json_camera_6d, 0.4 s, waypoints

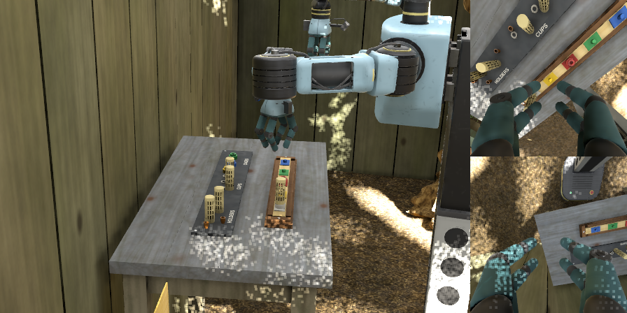R 267 -311 2096, -1 94 34, -31 32 -89, 34, tips 19 -25 131, 19 25 131, -19 25 131, -19 -25 131. L 108 -36 1727, -1 94 35, 78 -21 59, 23, tips 19 20 131, 19 -19 131, -19 -19 131, -19 19 131. Base. Camera 734, 1 -94 -35
{"right": {"position": [0.267, -0.311, 2.096], "rotation": [0.950, 0.117, -0.289, -0.312, 0.323, -0.894], "gripper": 0.034, "thumb": [0.019, -0.025, 0.131], "index": [0.019, 0.025, 0.131], "middle": [-0.019, 0.025, 0.131], "ring": [-0.019, -0.025, 0.131]}, "left": {"position": [0.108, -0.036, 1.727], "rotation": [-0.629, -0.281, 0.725, 0.777, -0.212, 0.593], "gripper": 0.023, "thumb": [0.019, 0.020, 0.131], "index": [0.019, -0.019, 0.131], "middle": [-0.019, -0.019, 0.131], "ring": [-0.019, 0.019, 0.131]}, "base": [0.000, 0.000, 0.000]}

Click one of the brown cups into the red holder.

{"right": {"position": [0.268, -0.311, 2.095], "rotation": [0.950, 0.116, -0.289, -0.312, 0.324, -0.893], "gripper": 0.034, "thumb": [0.019, -0.025, 0.131], "index": [0.019, 0.025, 0.132], "middle": [-0.019, 0.025, 0.132], "ring": [-0.019, -0.025, 0.132]}, "left": {"position": [0.005, 0.020, 1.594], "rotation": [-0.664, -0.269, 0.698, 0.748, -0.217, 0.627], "gripper": 0.022, "thumb": [0.019, 0.020, 0.131], "index": [0.019, -0.019, 0.131], "middle": [-0.019, -0.019, 0.131], "ring": [-0.019, 0.019, 0.131]}, "base": [0.000, 0.000, 0.000]}
